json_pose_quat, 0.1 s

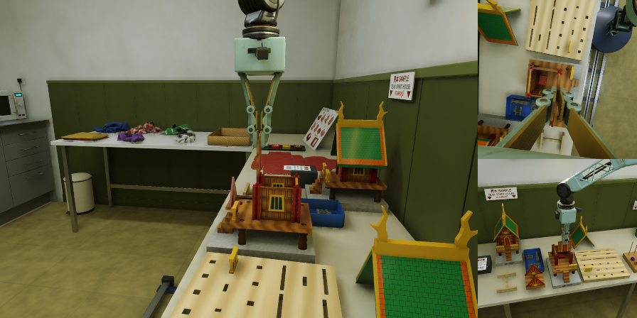R 559 -534 296, -2 0 -100, 1 100 0, 4. Camera -219 -596 427, 96 14 -23, 15 -99 0
{"arm": {"position": [0.559, -0.534, 0.296], "rotation": [0.009, -0.003, -1.000, 0.002], "gripper": 0.004}}

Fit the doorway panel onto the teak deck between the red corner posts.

{"arm": {"position": [0.560, -0.534, 0.285], "rotation": [0.001, -0.003, -1.000, 0.000], "gripper": 0.000}}
